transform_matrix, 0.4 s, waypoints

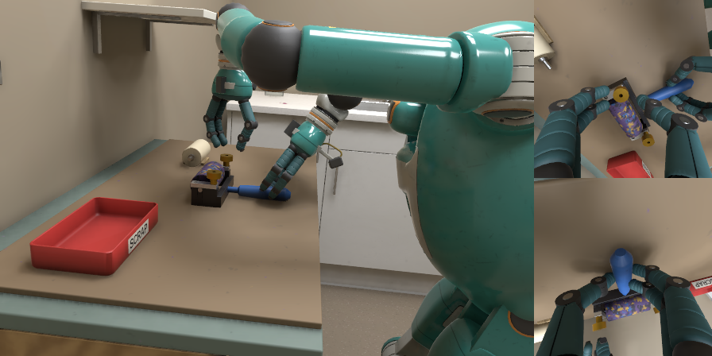R 400 91 34, 51 23 -83, -10 97 21, 18, tips 0 -18 145, 12 19 147, -12 15 145. L 502 37 105, -1 0 -100, -91 41 1, 37, tips 0 28 146, 12 -27 147, -12 -26 147. Base. Camera 254 934 309, 17 -94 -29, -98 -20 7
right matrix: -0.853 -0.096 0.514 0.400 0.026 0.974 0.225 0.091 -0.522 0.206 -0.828 0.034; gripper: 0.018; thumb: 0.000 -0.018 0.145; index: 0.012 0.019 0.147; middle: -0.012 0.015 0.145
left matrix: -0.409 -0.913 -0.009 0.502 -0.913 0.409 0.004 0.037 0.000 0.010 -1.000 0.105; gripper: 0.037; thumb: 0.000 0.028 0.146; index: 0.012 -0.027 0.147; middle: -0.012 -0.026 0.147
base: 0.000 0.000 0.000

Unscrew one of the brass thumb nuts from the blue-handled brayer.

right matrix: -0.850 -0.090 0.520 0.400 0.036 0.973 0.226 0.091 -0.526 0.211 -0.824 0.034; gripper: 0.003; thumb: 0.000 -0.007 0.141; index: 0.012 0.009 0.143; middle: -0.012 0.010 0.144
left matrix: -0.696 -0.718 -0.006 0.505 -0.718 0.696 0.007 0.041 -0.001 0.009 -1.000 0.096; index: 0.012 -0.026 0.147
